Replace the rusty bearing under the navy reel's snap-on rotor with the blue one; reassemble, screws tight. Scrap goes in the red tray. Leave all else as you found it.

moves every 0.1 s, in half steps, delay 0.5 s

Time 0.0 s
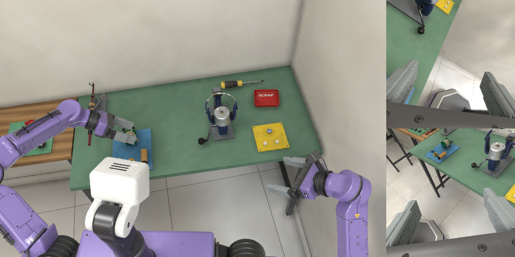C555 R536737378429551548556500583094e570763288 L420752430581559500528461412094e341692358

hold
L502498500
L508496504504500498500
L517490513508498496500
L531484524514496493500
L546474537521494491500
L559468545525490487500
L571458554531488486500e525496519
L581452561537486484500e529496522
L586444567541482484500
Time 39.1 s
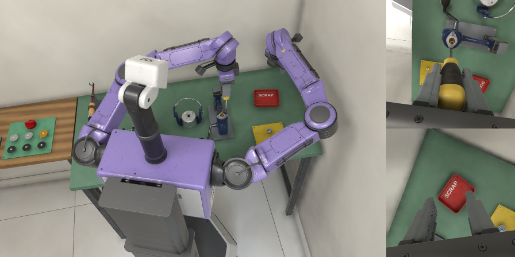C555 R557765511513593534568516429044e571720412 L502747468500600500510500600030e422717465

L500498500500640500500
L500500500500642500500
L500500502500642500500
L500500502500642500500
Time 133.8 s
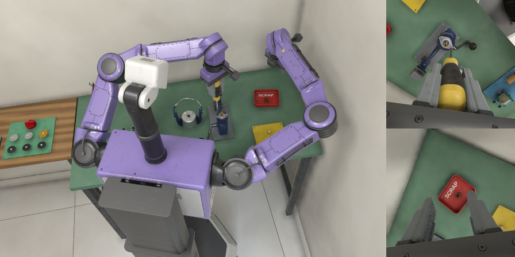C555 R557765511513593534568516428048e571719412 L494747468500600500436500423030e411706464

L498500500500358500500
R500500500 L498500500500360500500
L498500500500358500500
L498500498500358500500
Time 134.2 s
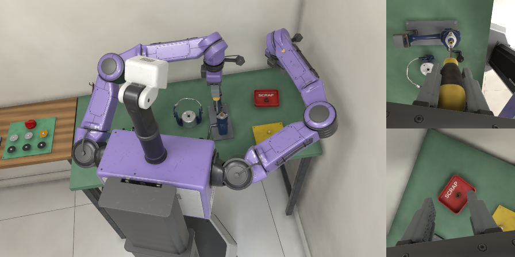C555 R557765511513593534568516429048e571719412 L493747468500600500512500401030e411707465

L498498498500358500500
L498500498500360500500
L498500498498360502500
L498500498498360500500
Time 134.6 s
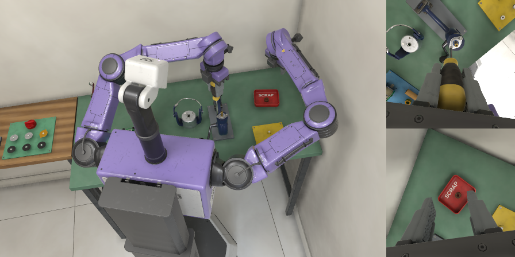C555 R557765511513593534568516429048e571719412 L493747468500600500580500441030e411709466

L500500498500358500500
L498502498500362500500
L500508498500388500500
L500514498500428500500
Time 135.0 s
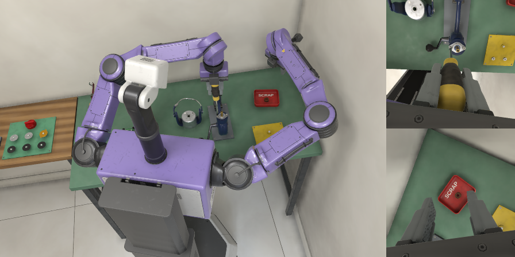C555 R557765511513593534568516428048e571719412 L493747468500600500598500518030e411711467

L500514500500500500500
L500508500500568500500
L500506502500614500500
L500506502500634502500
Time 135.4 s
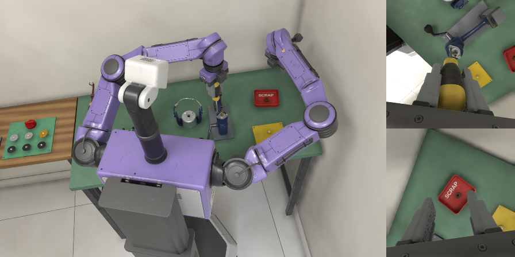C555 R557765511513593534568516428048e571719412 L493747468500600500555500583030e411713468

L500506502500638502500
L500506502500640502500
L500506502500640500500
L500506502500640500500
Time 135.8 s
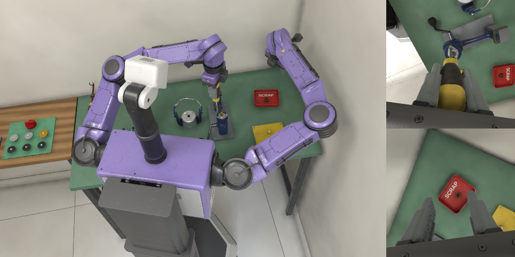C555 R557765511513593534568516429048e571719412 L493748468501600500556499583030e411713469

L500506502500640502500
L502506500500640502500
L502506500500640502500
L502506500502642500500
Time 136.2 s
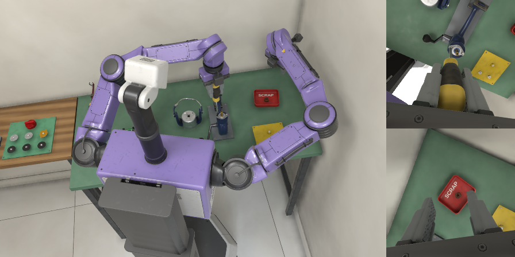C555 R557765511513593534568516429048e571719412 L493748468500600500598500519030e411711467

L500506500500642500500
L500506500500640500500
L500506500500640500500
L502506500500640500500
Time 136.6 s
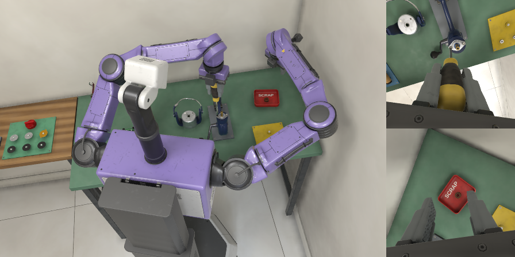C555 R557765511513593534568516428048e571719412 L493748468500600500583499444030e411709466

L500506500500640500500
L500506500500640500500
L500506498502640500500
L500506498502640500500
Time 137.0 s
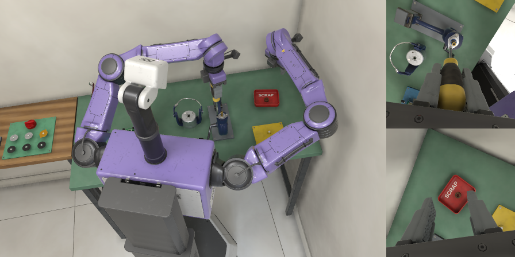C555 R557765511513593534568516429048e571719412 L493748468501600500518500402030e410707465

L500506498502640500500
L500506500500640500500
L500506500500642500500
L500506500500634500500
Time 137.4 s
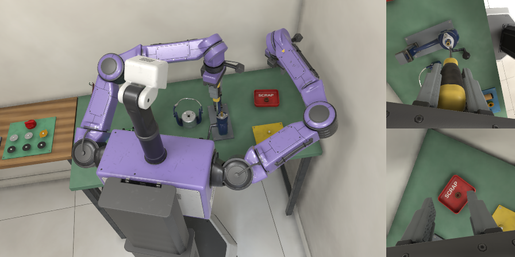C555 R557765511513593534568516429048e571719412 L493748468501600499442500418030e410706465

L500506500500596500500
L500506500500554500500
hold
hold
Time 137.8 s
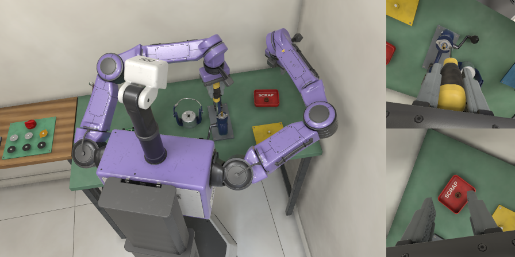C555 R557765511513593534568516429048e571719412 L493748467500600500401500484030e410705464

hold
L500498500500486500500
L500490500500466500500
L502488502500428500500
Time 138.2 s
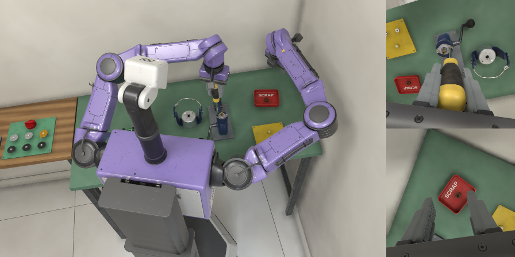C555 R557765511513593534568516429048e571719412 L493748467500600500406500534030e410705464

L502490502500394500500
L500496500500370500500
L500498500500362500500
L500500502500360500500
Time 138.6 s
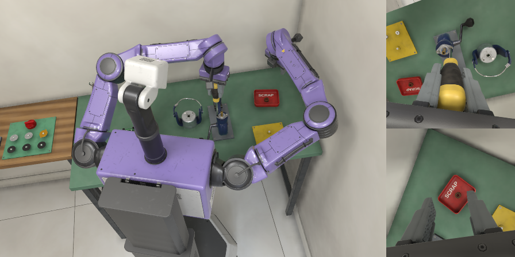C555 R557765511513593534568516428048e571719412 L493748467500600500405500532030e410705464

L500500502500358500500
L500500502500358500500
L500500502500358500500
L498498502500360500500
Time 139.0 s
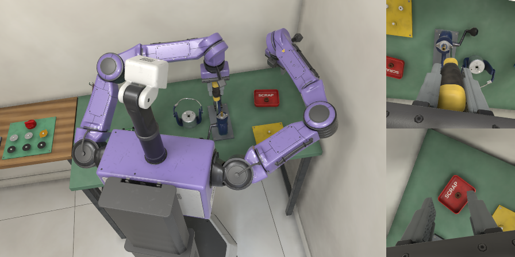C555 R557765511513593534568516428048e571719412 L494747467500600500404500474030e411705463

L498500502500360500500
L498498500500360500500e500512508
L498500500500358500500
L498500500500358500500
